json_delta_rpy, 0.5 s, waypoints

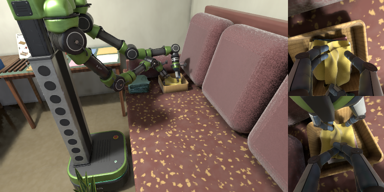R 657 211 803, 62 -1 -79, -21 -97 -15, 0, tips 0 0 143, 12 1 146, -12 9 146. L 740 183 780, 19 -2 -98, -31 -95 -4, 39, tips 0 30 146, 12 -27 147, -12 -27 147. Base. Camera 322 -1043 1454, 9 83 -55, 99 -14 -5

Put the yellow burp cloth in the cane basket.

{"right": {"position": {"x": 1.0, "y": 5.3, "z": -0.3}, "rotation": {"roll": -0.1, "pitch": -0.1, "yaw": -0.1}, "thumb": {"thumb_x": 0.0, "thumb_y": 20.3, "thumb_z": -13.3}, "index": {"index_x": 0.0, "index_y": -17.6, "index_z": -9.9}, "middle": {"middle_x": 0.0, "middle_y": -18.9, "middle_z": -9.6}}, "left": {"position": {"x": 2.6, "y": 10.9, "z": 0.3}, "rotation": {"roll": -0.1, "pitch": -0.2, "yaw": -0.2}, "grip": 0.35, "thumb": {"thumb_x": 0.0, "thumb_y": 1.2, "thumb_z": -0.2}, "index": {"index_x": 0.0, "index_y": -4.7, "index_z": 0.0}, "middle": {"middle_x": 0.0, "middle_y": -3.7, "middle_z": -0.6}}, "base": {"forward": 0.1, "left": 0.1, "turn_left": 0.0}}
